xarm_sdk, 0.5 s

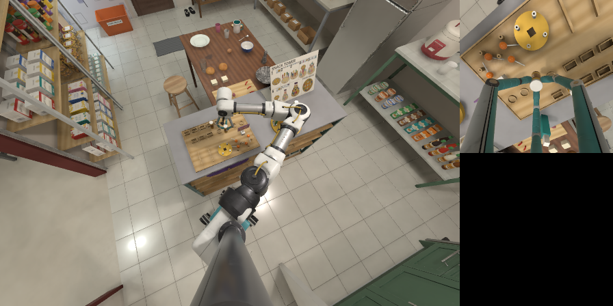R 410 -457 128, 0 0 -100, 100 2 0, 22, tips 0 -18 199, 15 8 199, -16 9 199. Base. Head -50 68. Camera 25 -55 1040, 24 -28 -93, -76 -65 0
arm.set_servo_cartesian([410.2, -457.5, 127.5, 179.7, 0.0, 91.3])
arm.set_gripper_position(108)
arm.move_thumb(0.0, -17.5, 198.8)
arm.move_index(14.5, 8.4, 199.1)
arm.move_middle(-15.7, 9.2, 198.8)
base.move(0.0, 0.0, 0.0)
head.move(-49.6, 67.9)

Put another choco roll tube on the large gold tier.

arm.set_servo_cartesian([354.9, -540.0, 201.5, 180.0, 0.2, 89.8])
arm.set_gripper_position(37)
arm.move_thumb(0.0, -8.9, 196.3)
arm.move_index(3.3, 1.8, 195.1)
arm.move_middle(-4.7, 3.2, 195.7)
base.move(0.0, 0.1, 0.0)
head.move(-49.5, 67.9)
